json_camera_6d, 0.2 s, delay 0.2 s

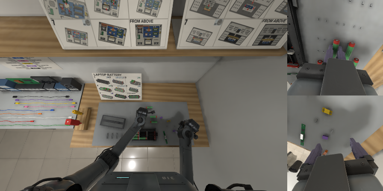R 314 272 817, 0 36 93, 70 -66 26, 94. L -7 201 908, 0 36 93, 0 -93 36, 17. Base. Head 0 69. Camera 948, 0 -36 -93
{"right": {"position": [0.314, 0.272, 0.817], "rotation": [-0.714, -0.653, 0.253, 0.700, -0.664, 0.261], "gripper": 0.094}, "left": {"position": [-0.007, 0.201, 0.908], "rotation": [-1.000, 0.002, 0.000, -0.002, -0.932, 0.362], "gripper": 0.017}, "base": [0.000, 0.000, 0.000], "head": [0.002, 1.200]}

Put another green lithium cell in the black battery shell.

{"right": {"position": [0.314, 0.272, 0.817], "rotation": [-0.714, -0.653, 0.254, 0.700, -0.664, 0.261], "gripper": 0.094}, "left": {"position": [-0.006, 0.198, 0.890], "rotation": [-0.985, -0.163, 0.063, 0.175, -0.921, 0.348], "gripper": 0.000}, "base": [0.000, 0.000, 0.000], "head": [0.000, 1.200]}
